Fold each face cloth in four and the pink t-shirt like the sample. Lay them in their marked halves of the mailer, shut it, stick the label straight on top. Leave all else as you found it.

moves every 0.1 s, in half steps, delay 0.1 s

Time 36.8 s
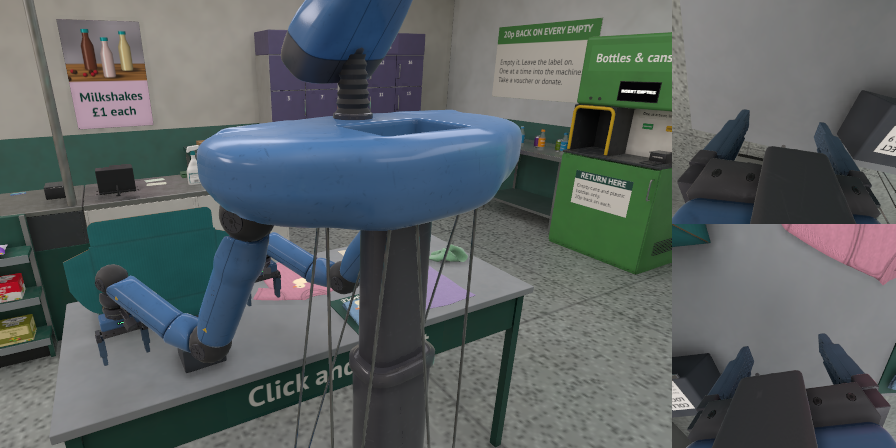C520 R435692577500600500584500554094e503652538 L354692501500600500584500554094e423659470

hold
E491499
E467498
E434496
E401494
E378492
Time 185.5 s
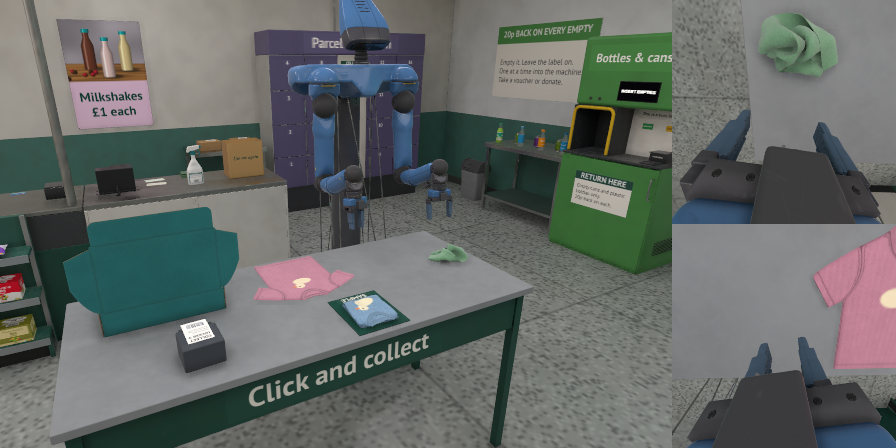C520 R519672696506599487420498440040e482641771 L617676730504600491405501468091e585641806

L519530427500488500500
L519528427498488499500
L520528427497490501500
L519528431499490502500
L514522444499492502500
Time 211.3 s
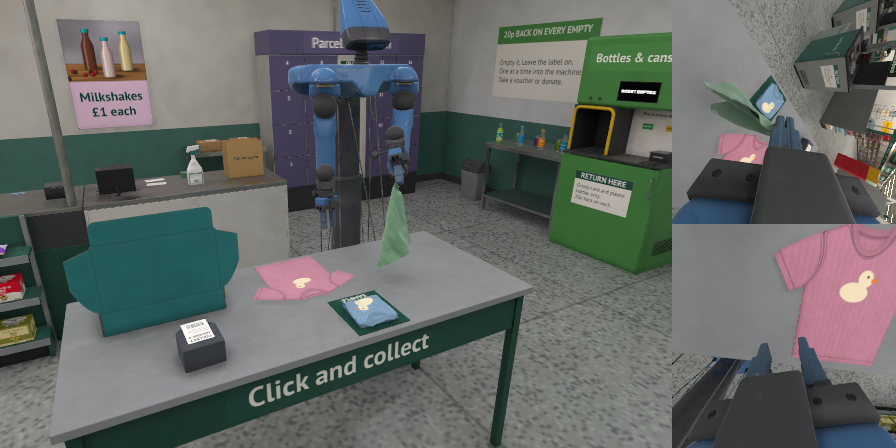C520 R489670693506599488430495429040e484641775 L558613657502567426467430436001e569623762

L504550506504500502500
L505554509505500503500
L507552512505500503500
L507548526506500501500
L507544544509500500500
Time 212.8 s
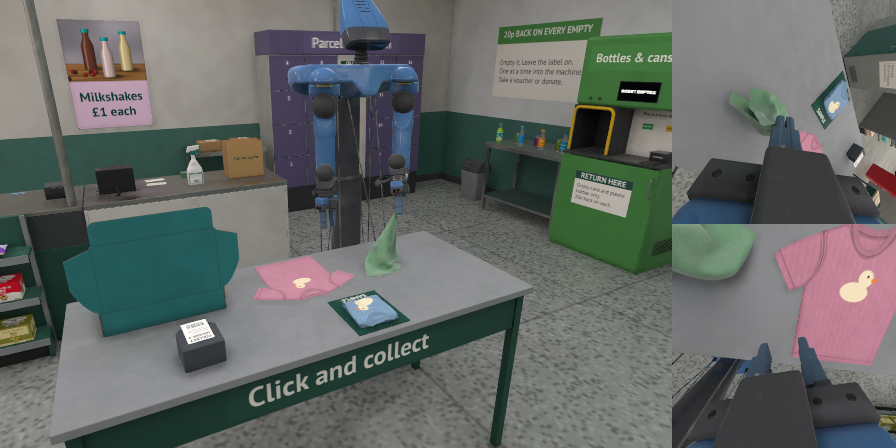C520 R488670693506599488430495429040e484641775 L564658696501585448468451419001e577639797

L508572573518500500500
L509574572520500501500
L509576572519500503500
L508576573519500503500
L508576573520500501500
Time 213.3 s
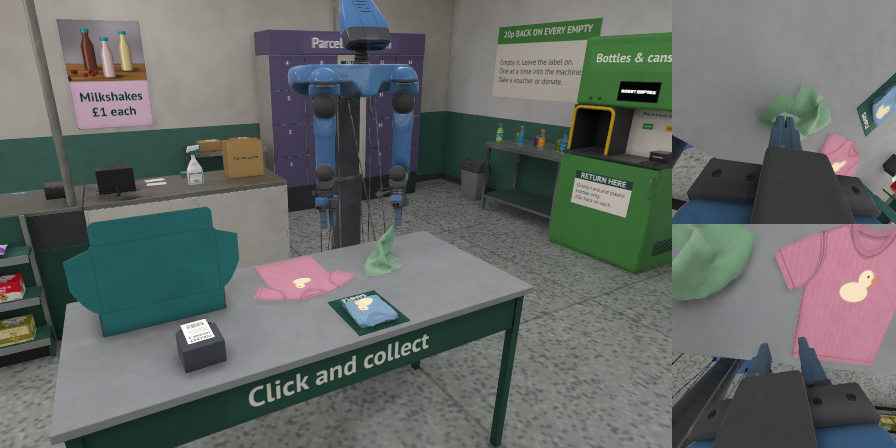C520 R488670693506599488430495429040e484641775 L566679717500593463468465412001e580641814

L508574573520500501500
L509574572520500501500
L509572572520500501500
L509570572520500501500
L508568569519500503500
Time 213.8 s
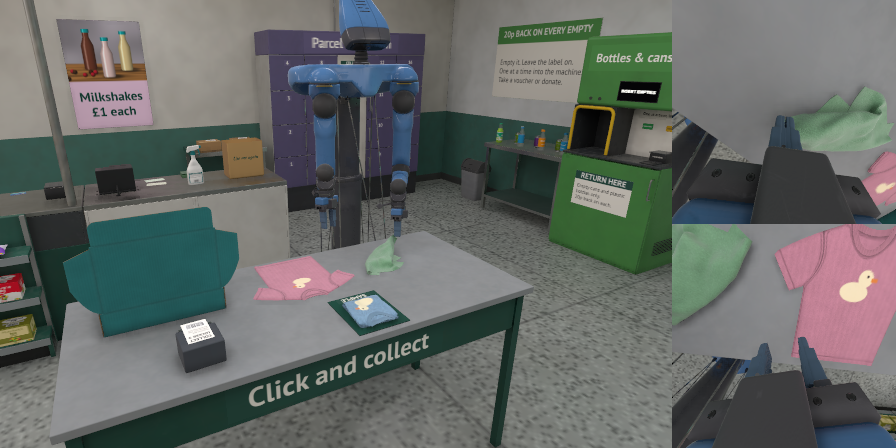C520 R488670693506599488430495429040e484641775 L569702739499599483468484407001e582640828

L506554556514500503500
L505536540511500501500
L501518521
hold
hold
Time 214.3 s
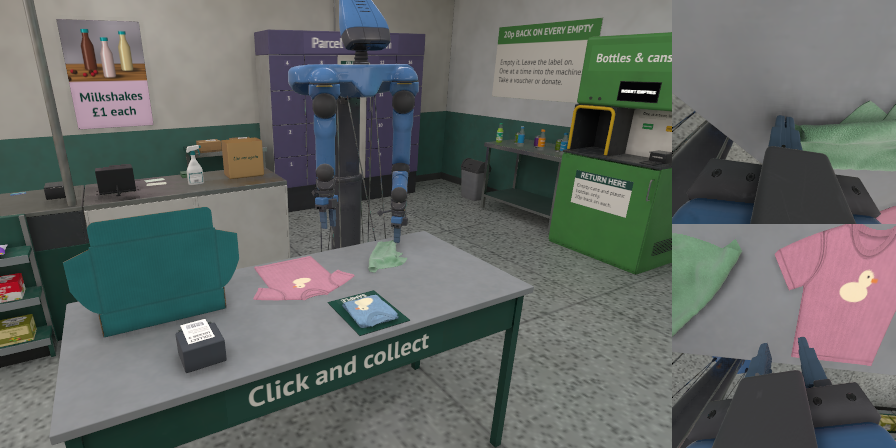C520 R488670693506599487430495429040e484641775 L570711748498600491468491406001e583640832

hold
hold
R510502498499490502500
R521504497499482502500
R530506497501474503500
R536508495501470503497
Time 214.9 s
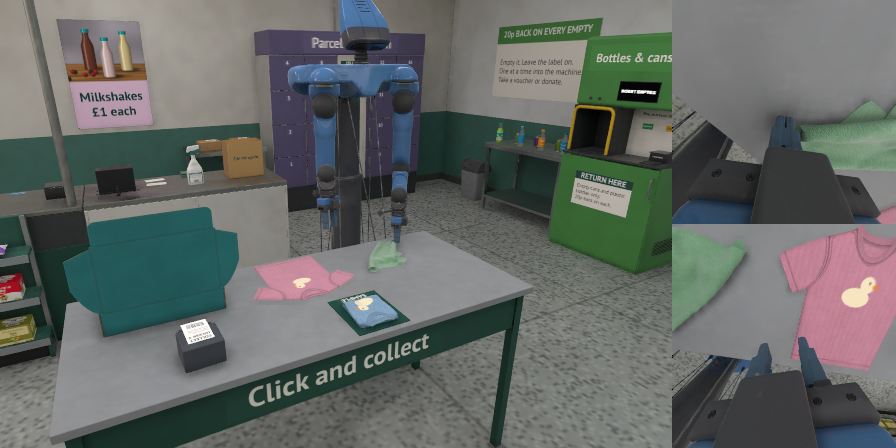C520 R491671693506599488435494424040e484641774 L570710748498600491468491406001e583640831

R538508495500468504500
R540508495498468504500
R539508497499468502500
R538510499501468503500
R538510499501468503500
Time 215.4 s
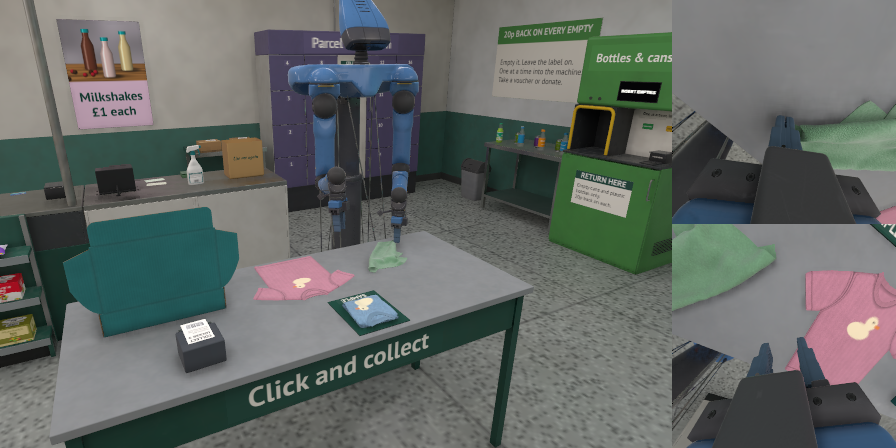C520 R502673691506599490464492407037e483641771 L570710748498600491468491406001e583640831

R538510499499468502500
R538510499498468504497
R538510499500468504500
R538510501501468503500
R538510501501468503497
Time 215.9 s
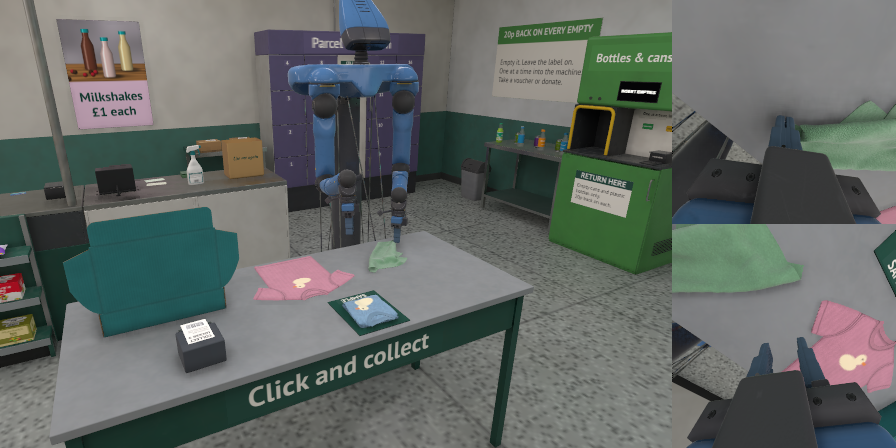C520 R513676691505600491495492400034e484641768 L570710748498600491468491406001e583640831

R539510502499468502500
R539512502498466504500
R537512503500466504500
R538510503501468503500
R538510503499468502497
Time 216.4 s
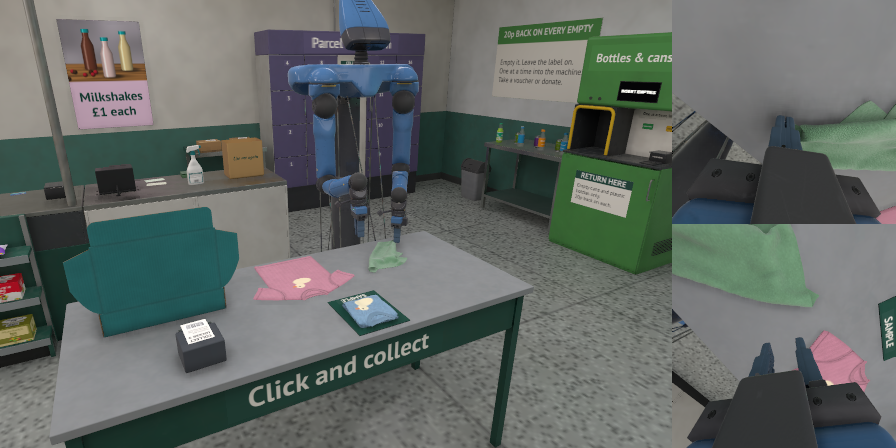C520 R524680692504600493527492404033e486641764 L570710748498600491468491406001e583640831

R538512503499468502500
R538512505501468503500
R538512505501468503500
R539512506501468503500
R541512507501468503500
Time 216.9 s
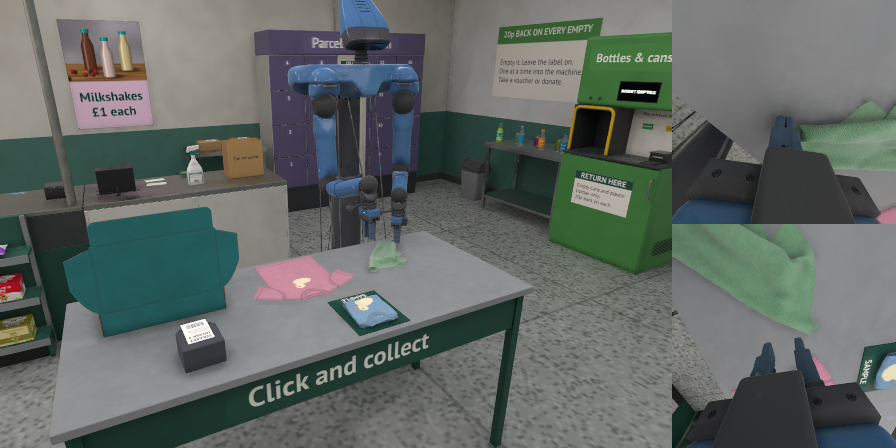C520 R535683693503600494555493417030e489641760 L570710748498600491468491406001e583640831

R542512505502468501500
R543512508502468501500
R545512509500468500500
R545512509500468500497
R545512509502468501500
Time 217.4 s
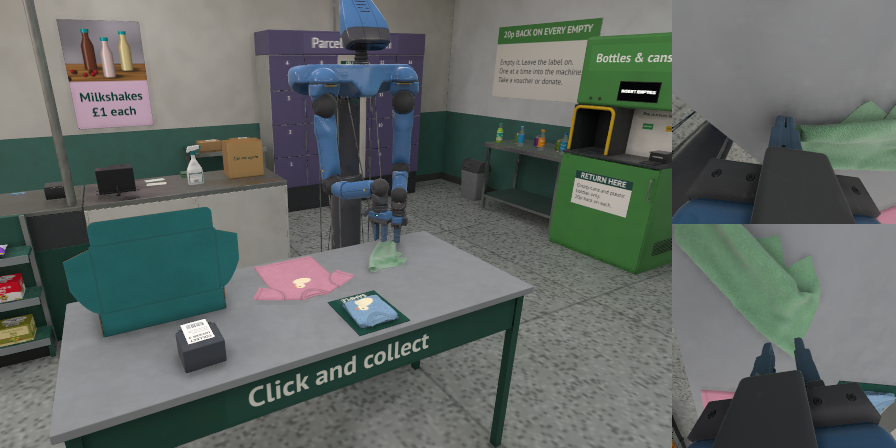C520 R547687695503600496578495438030e494640757 L570710748498600491468491406001e583640831

R544514511501468503500
R542514510501468503500
R542514510502468501500
R539516511502468501500
R539516512502468501500
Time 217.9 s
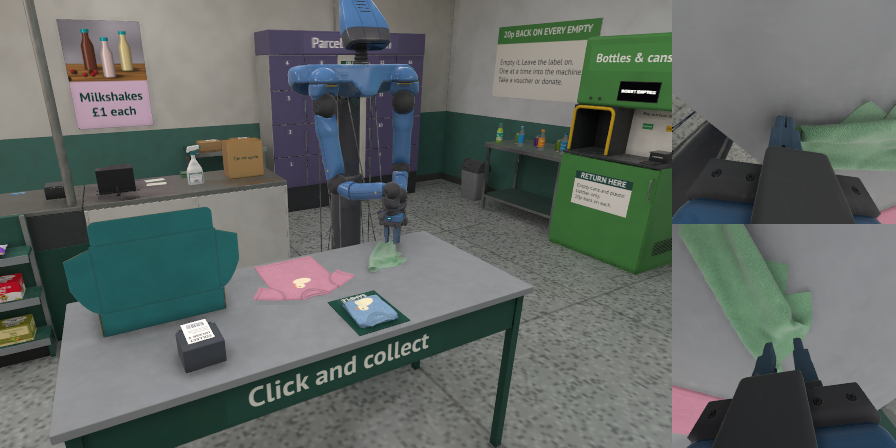C520 R559691698502600498594498465027e500638753 L570710748498600491468491406001e583640831

R536518513502468501500
R531520513502468501500
R527520513502468501500
R525522512500468500500
R521528512500466500500
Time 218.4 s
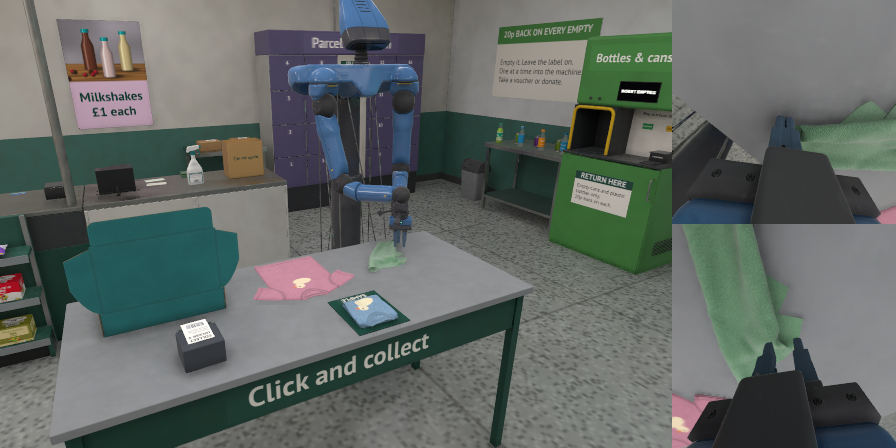C520 R568697701501600500600499496027e505637751 L570710748498600491468491406001e583640831

R519530512500468500500
R513526509500476500500
R508520506500484500500
R503512504500492500500
hold
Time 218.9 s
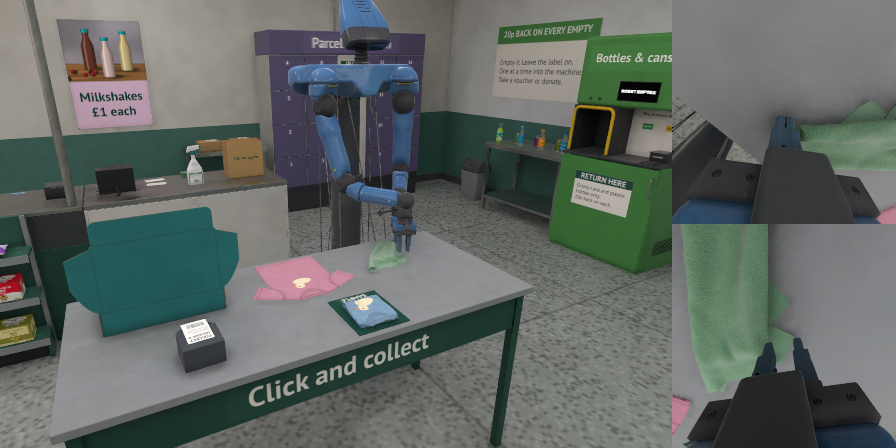C520 R572704704500600500598500519027e507636750 L570710748498600491468491406001e583640831

hold
hold
hold
R500508496500488500503
R501516489500476500500
R502522487500474500500
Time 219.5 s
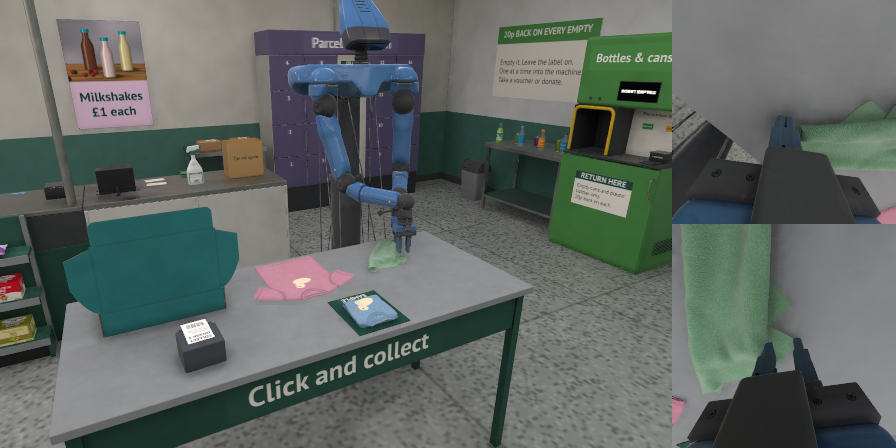C520 R572705703500600500597500525027e508636750 L570710748498600491468491406001e583640831

R502526487500474500500
R500526491500484500500
R499520497
R500514500
R502510501
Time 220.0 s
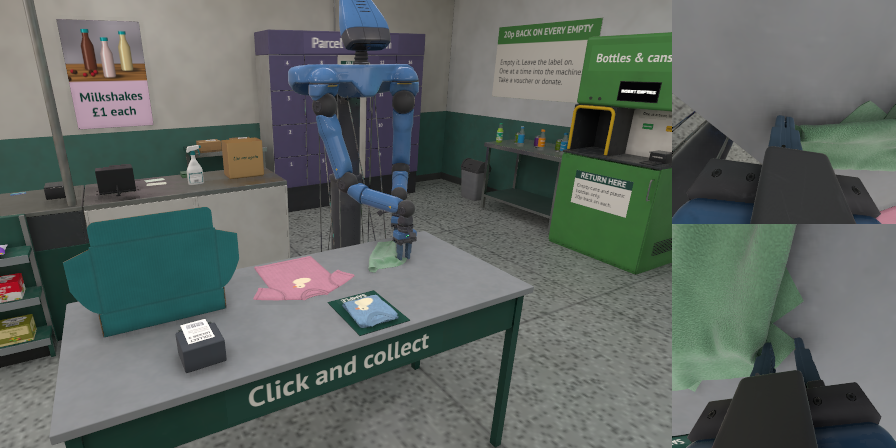C520 R572711701500600500592500539030e510635748 L570710748498600491468491406001e583640831

hold
hold
hold
R500502500500500500492
hold
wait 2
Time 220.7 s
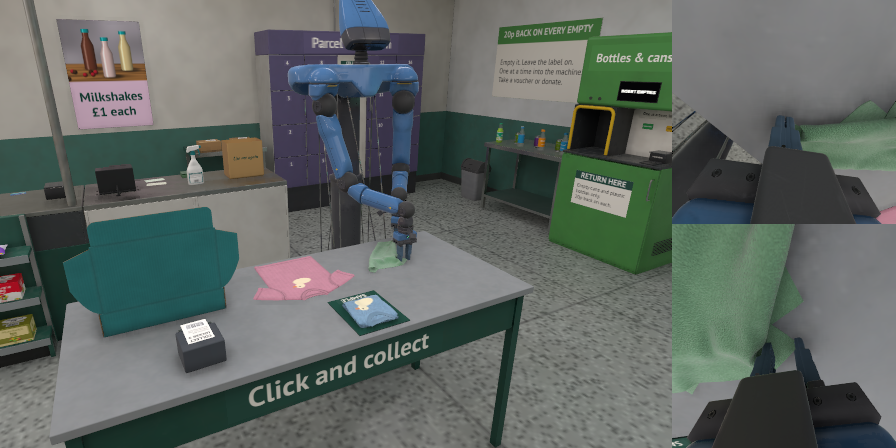C520 R572712701500600500592500539030e510635748 L570710748498600491468491406001e583640831

R500504500
hold
R497504501500500500495
R496504500
R494504499500500500493
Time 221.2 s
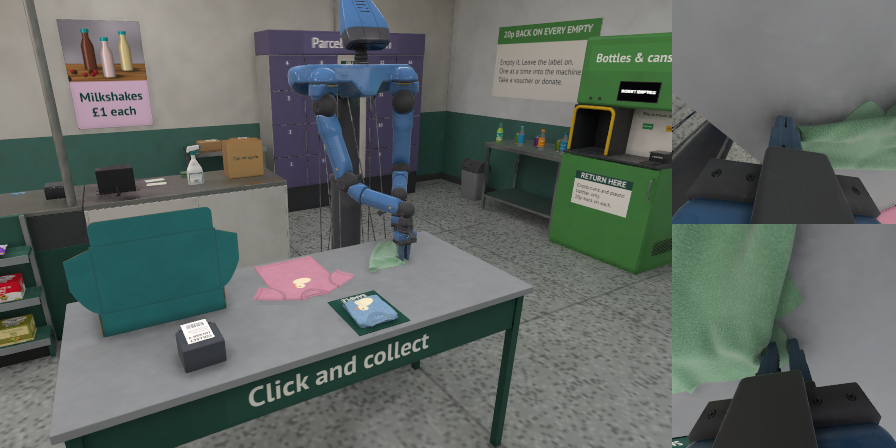C520 R572712701500600500592500539017e510635748 L570710748498600491468491406001e583640831

R492504498
R492504498500500500497 L500500500
R492504498
R493504496502500501495
R491504496
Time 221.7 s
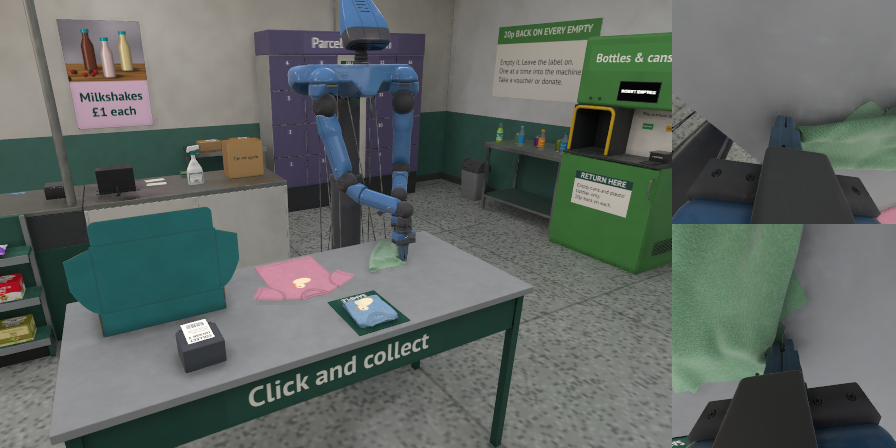C520 R571712700500600500592500539002e509635748 L570710748498600491468491406001e583640831

R490504497
R492504498
R494504499
hold
R495504502
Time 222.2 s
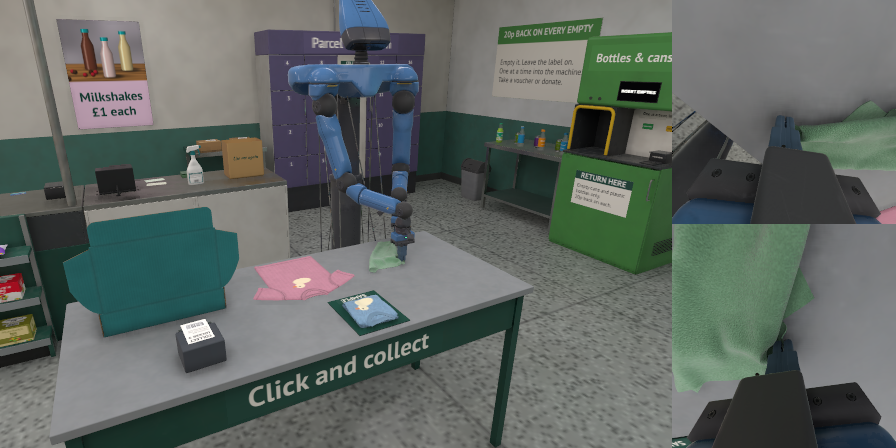C520 R569712699500600500592500540002e508636748 L570710748498600491468491406001e583640831

hold
hold
R496490500500504500500 L503488499503506495500
R492476498500508500500 L504474500505514489500
R492462494498510499500 L505464498504520491500
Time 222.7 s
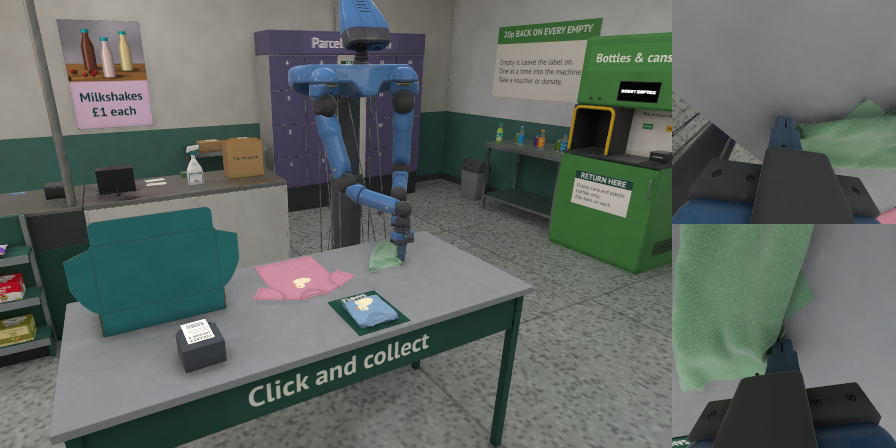C520 R568710699500600500593500537002e507636749 L571708748502600493463494407001e583640831

R492452494498512499500 L506458496502522496500
R492450494498514499500 L509454495499524497500
R493452492498514499500 L511454496499526497500
R494452490496514498500 L512456495500526496500
R492454489496514498500 L513458491500526496500
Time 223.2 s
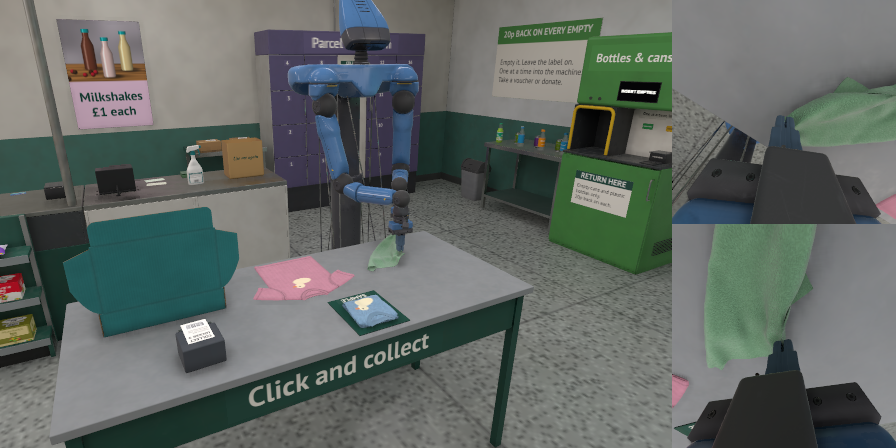C520 R566696697502600497597499525002e504637750 L573696747503600492442496419001e583640830

R492456489496516498500 L513458491499526497500
R492456489496516498500 L513458491499526497500
R492458489496516498500 L514460489500526496500
R490460488497518496500 L515462487498526495500
R490460488496520496500 L516462486498528495500
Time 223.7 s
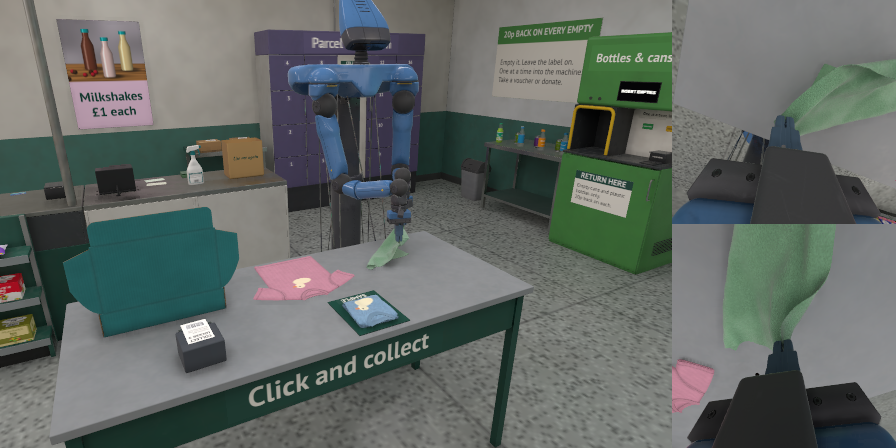C520 R564684694504600493599497510002e503637750 L577684744505599490423497436001e582640828

R490460488494520495500 L517460484498530495500
R491460487494520495500 L519460480496530494500
R490460484494522495500 L521462479495530493500
R491462482492524494500 L522462478495530491500
R491462482493524492500 L524462474494530490500
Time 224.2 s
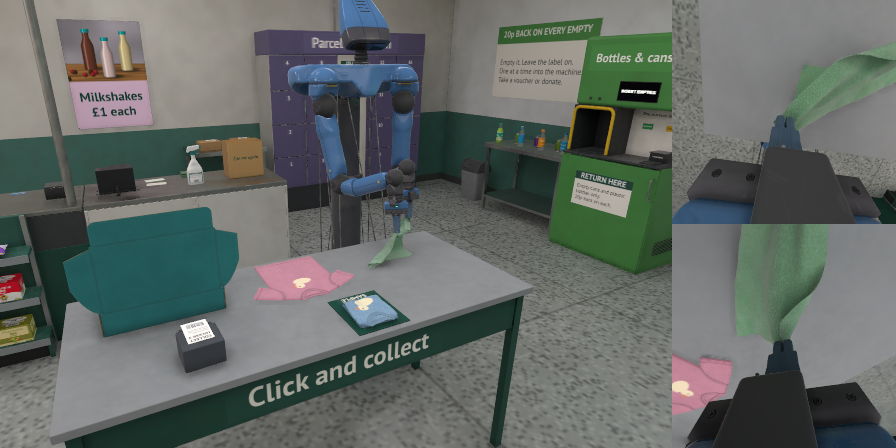C520 R561674690507599487599492491002e502638751 L582675739507599485409500458001e581641825

R491462482493524492500 L524462470494530490500
R491464482491524491500 L525462468495530488500
R491466482492524489500 L525464468495532488500
R491466482492524489500 L525466468493532488500
R494466481492524489500 L526466466493530488500
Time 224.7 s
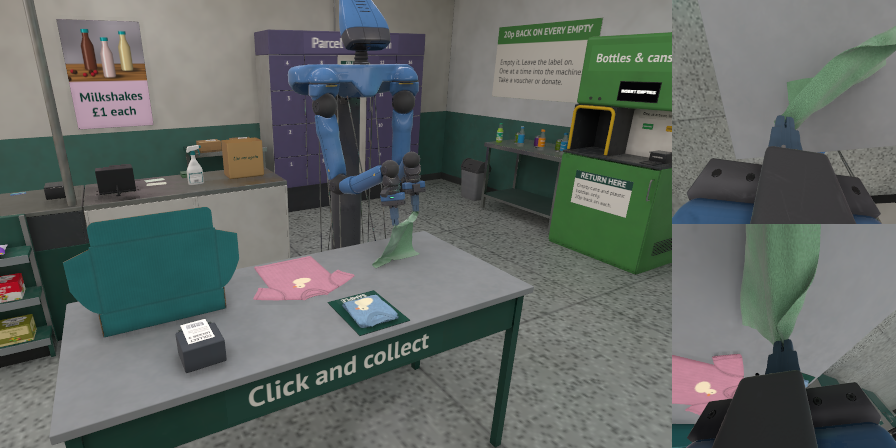C520 R559664685512597478594482470002e500638751 L589664731511597477401508486001e580641817

R495466482494522490500 L526466466495530487500
R495468482494522490500 L526468466495528487500
R497472483494522490500 L524470465495528487500
R499472484495520488500 L523472467497528487500
R500472482496518489500 L523472467497526487500
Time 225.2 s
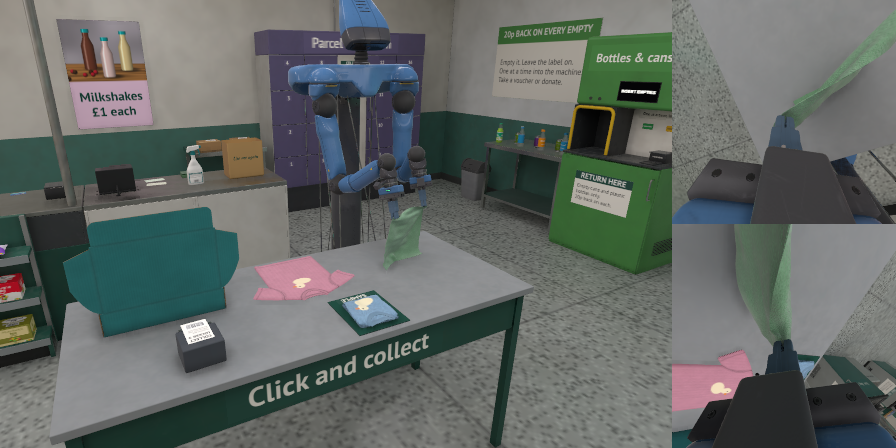C520 R558656680515594469583470453002e500638750 L596655721515594469403520513001e581641809

R500474482497518492500 L522474469497526487500
R502476483497518492500 L522476469500526487500
R502476483497516492500 L522476469500526487500
R502476483497516492500 L520476468499524488500
R504478484497516492500 L520478468499524488500
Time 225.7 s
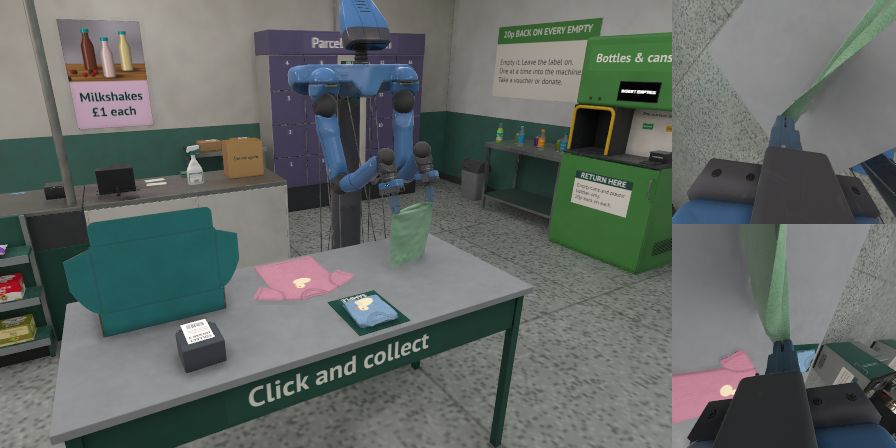C520 R558649675518591464571462441002e502637748 L602649712518592464412531537001e582640800

R504478482498514490500 L520478468500524487500
R504478482498514490500 L520478470500524487500
R503478481497516492500 L520478468502524487500
R505480480499514493500 L520480468502522487500
R505480480499514493500 L520480468500522487500
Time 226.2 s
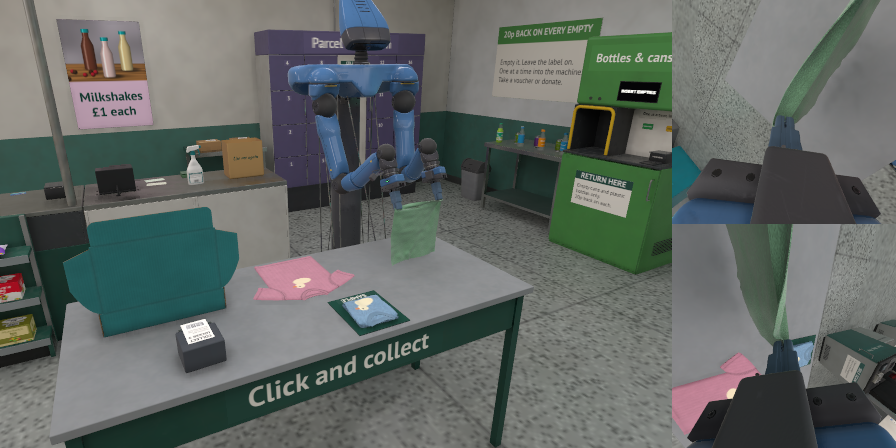C520 R559643670520589459558456432002e504636744 L608643703519590460428541556001e585638791

R505482480499514493500 L520482468502522487500
R505482480499512493500 L520482468502522487500
R506484479499512493500 L520482468502522487500
R506484479499512493500 L520484468502522487500
R506484479499512493500 L520484468502520487500
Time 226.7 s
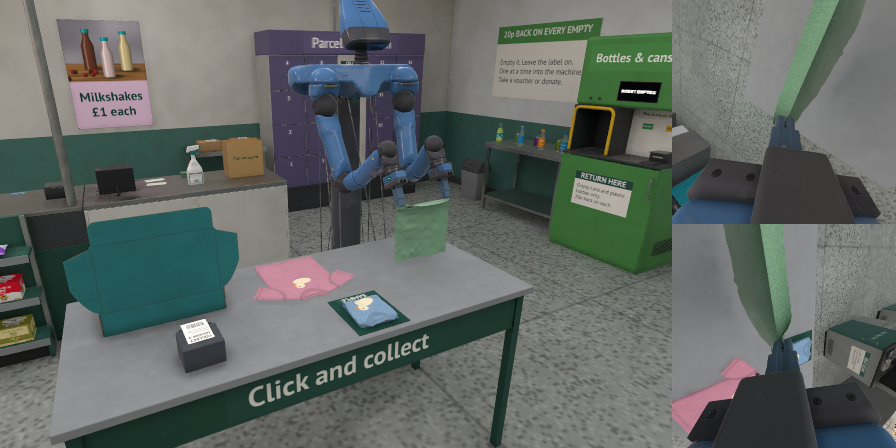C520 R562637664522587457545451425002e507633739 L614637693521588457448548571001e588634781

R506488479498512495500 L520486470502518487500
R505490480500510496500 L515490474501516489500
R504492487 L512492481502512492500
R501496494500502500500
hold
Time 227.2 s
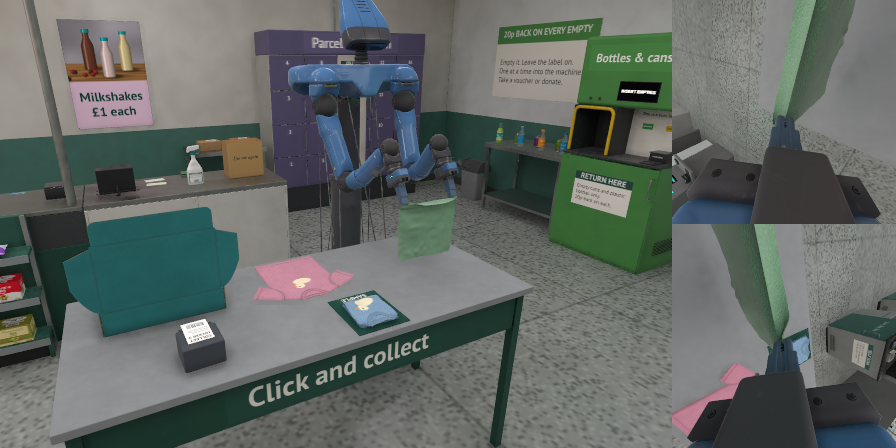C520 R564635660523587455538450422002e510632736 L617635686522587455462550578001e590631775

R496500500
hold
hold
L502500501
hold
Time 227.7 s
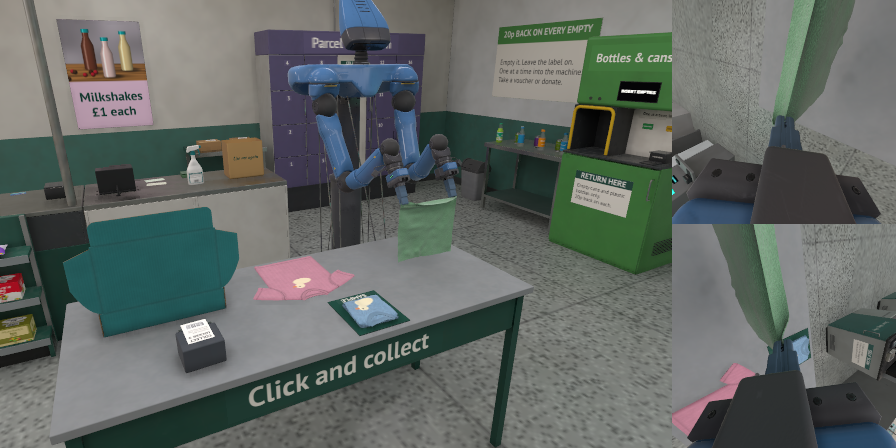C520 R563635660523587455538450422002e509632736 L617635686522587455462550578001e590631775

hold
hold
hold
hold
hold
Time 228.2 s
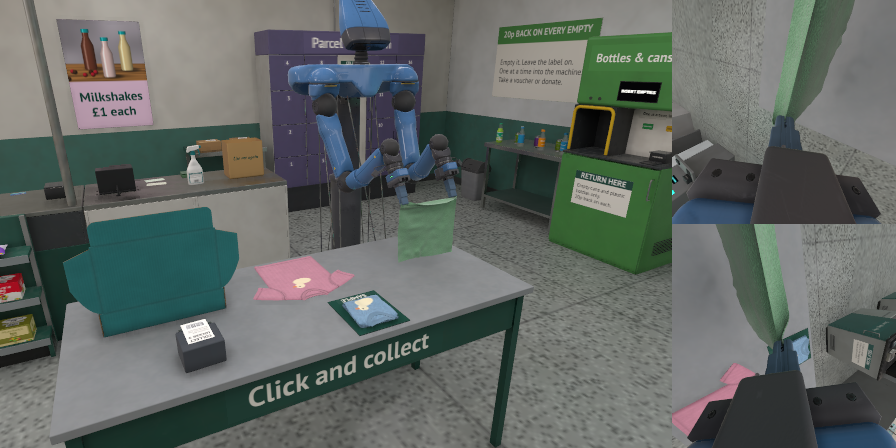C520 R563635660523587455538450422002e509632736 L617635686522587455462550578001e590631775

hold
hold
hold
hold
hold
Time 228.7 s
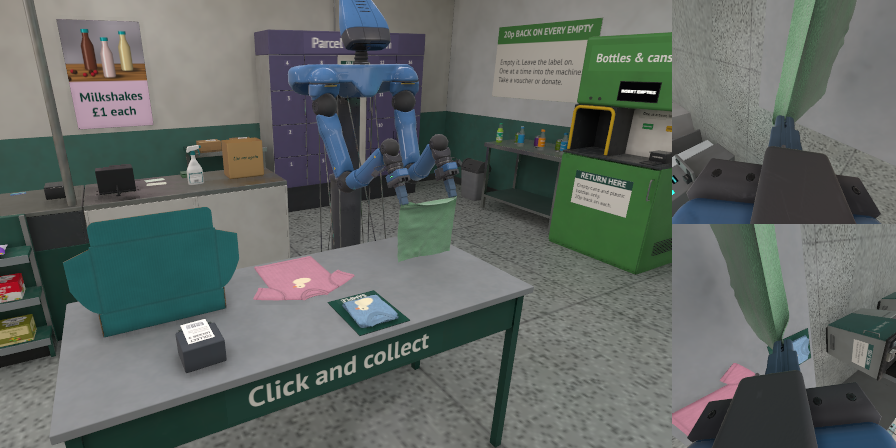C520 R563635660523587455538450422002e509632736 L617635686522587455462550578001e590631775

hold
hold
hold
hold
hold
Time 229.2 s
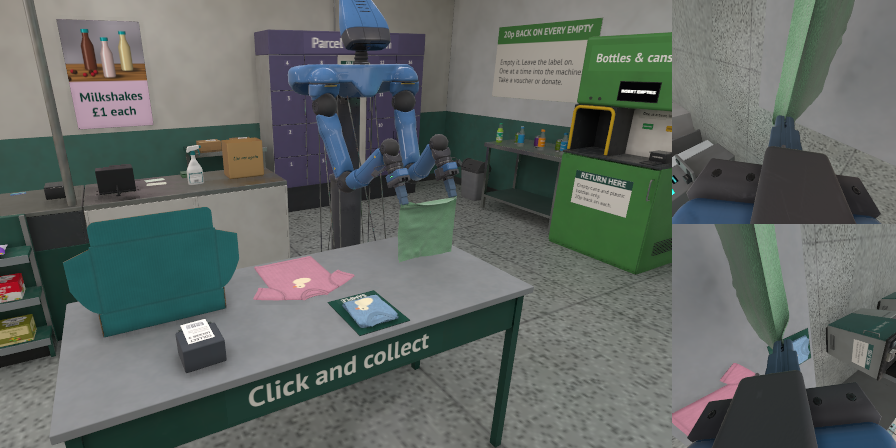C520 R563635660523587455538450422002e509632736 L617635686522587455462550578001e590631775

hold
hold
hold
hold
hold
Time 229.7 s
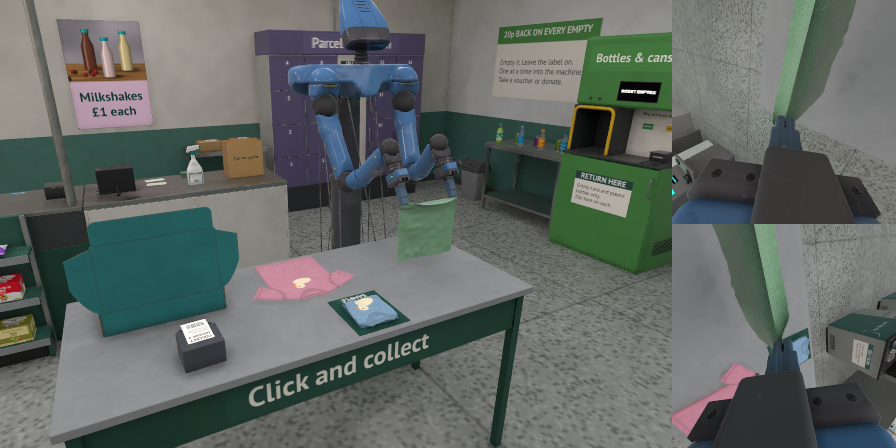C520 R563635660523587455538450422002e509632736 L617635686522587455462550578001e590631775

hold
R490502515 L496500518
R483502530 L488502534
R476502544501502503500 L480502546502498501500
R471502555 L475502555
R469504558502500501500 L472504560
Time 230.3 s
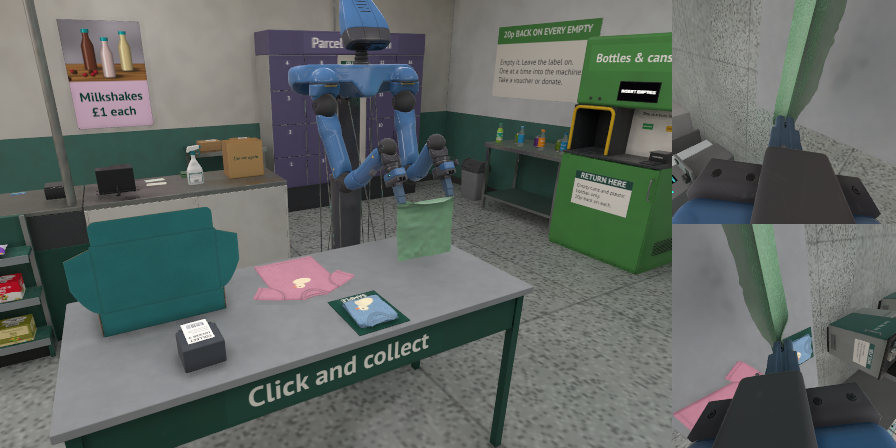C520 R560635667522587455538450422002e506635742 L614635693521587456462549578001e587634782

R470506556504500502500 L472504560504500500500
R470508556 L473506558
R470508556503500504500 L473508558504498502500
R469508558 L472508560
R468506560 L473506563
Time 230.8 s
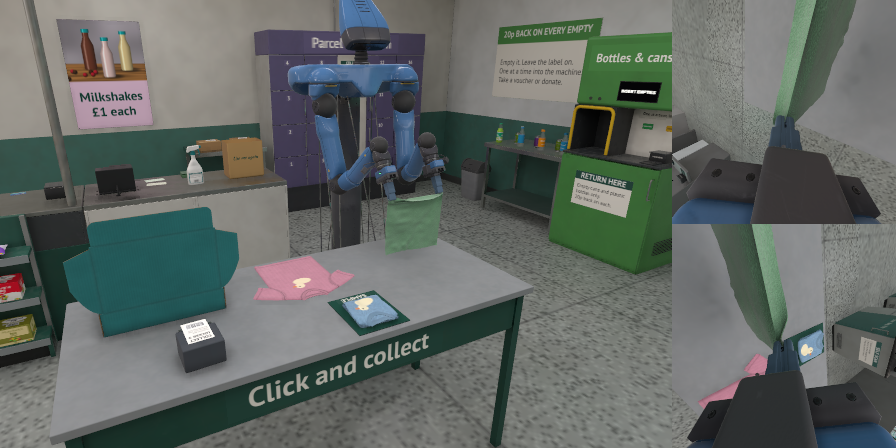C520 R552637683522588457539452421002e498639753 L606637709520588457462547579001e584639794

R466508564503500504500 L471508568502498501500
R464510567 L467508571504498502500
R464510567 L468510569
R467512562504500502500 L471512564504500500500
R471514550 L477514551
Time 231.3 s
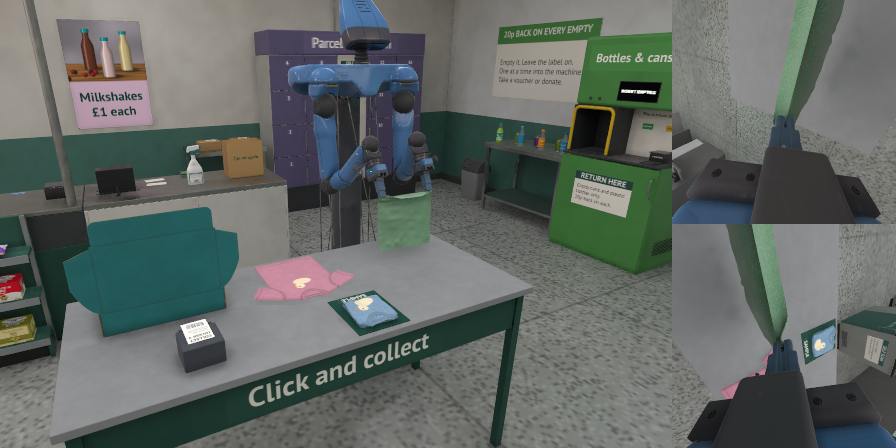C520 R544639700521589459539454420002e487641765 L597639726520589459461546580001e581641811

R479516539503500504500 L482516540504498502500
R485520526504500504500 L488518530505498503500
R489522517 L494522521
R492524512504502504500 L496524513505498503500
R494526508504500504500 L498526508505498503500
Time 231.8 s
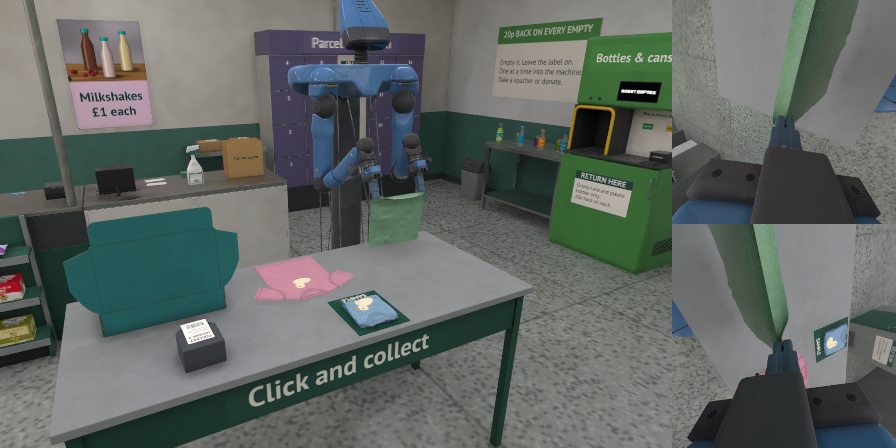C520 R540643708520590461540457419002e481641770 L593643734519590461461543581001e580641819

R498528499505500503500 L503528499506500501500
R503528490505500503500 L506528492506500501500
R506528479504500504500 L511528483505498503500
R512530472504500504500 L514530476505498503500
R513534469504500504500 L517532470505498503500
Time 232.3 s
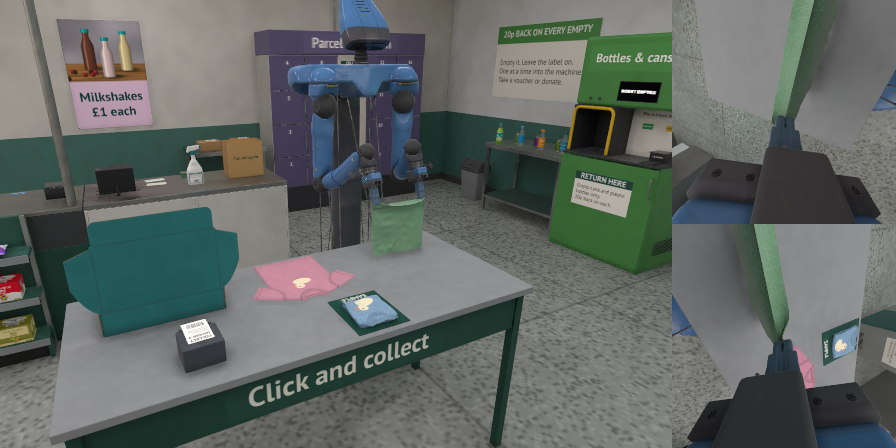C520 R541651706517593466541462417002e482641769 L594652732516593466460538583001e580641818

R515536465504500504500 L520534468505498503500
R517538461505500503500 L521538461506500501500
R520540456505500503500 L523540458506500501500
R520544450504500504500 L526542453505498503500
R521548448504500504500 L527546451505498503500
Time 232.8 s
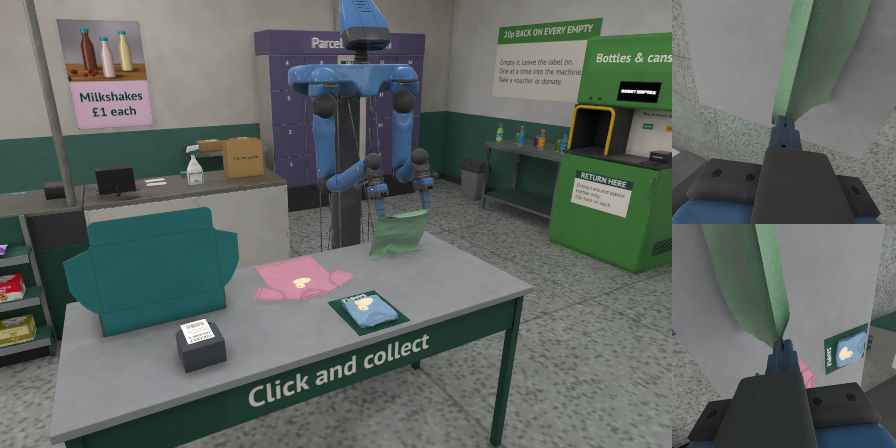C520 R546662695515595471541468415002e488641763 L600662721514595471459532585001e582641808

R524550447505500503500 L527548451
R523548449 L527548451504498500500
R523550449501500503500 L527550451
R523552449501500503500 L527552451
R523554449 L527554451500500500500
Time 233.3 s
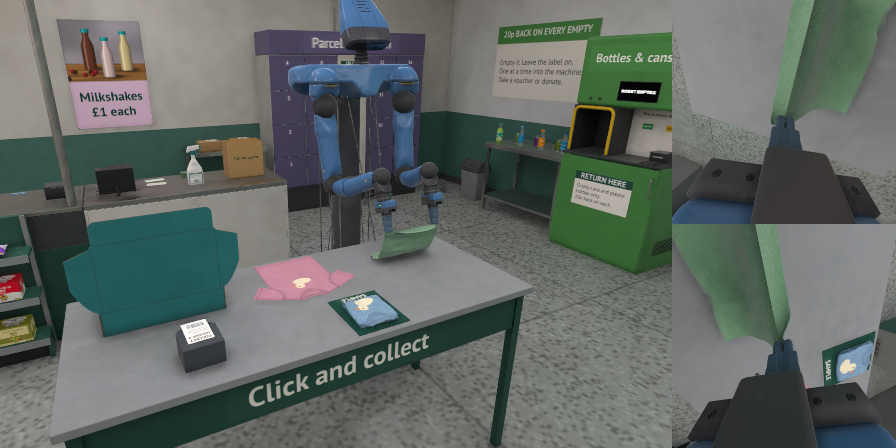C520 R553676681513596475542472414002e496639753 L607675707512596475458528586001e584639796

R522554451 L527554451
R522552451 L526552453
R520552452 L525550454
R519550453 L524548456
R520548454497500501500 L523548458498498499500
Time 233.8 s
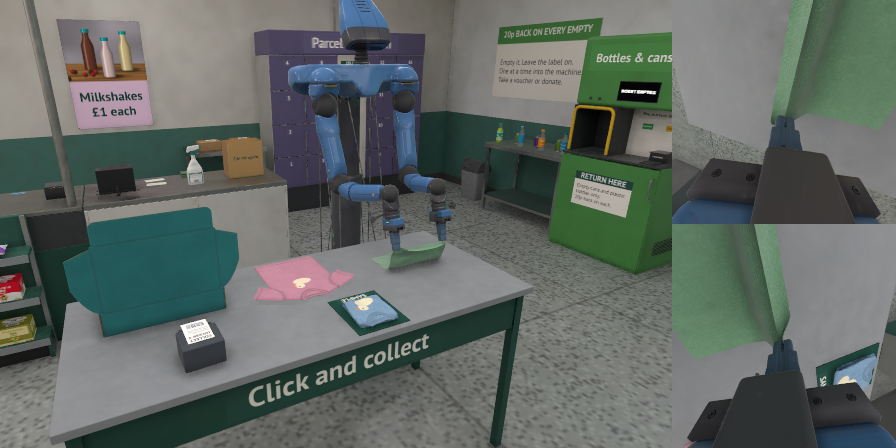C520 R559689668513596475542472414002e502637745 L613689694512596475458528587001e587636787

R520546456496500500500 L522546460496498498500
R518546460 L521546461
R516544463496500498500 L520544463496498496500
R514542467495500497500 L519542467
R512540470 L516540472496500498500
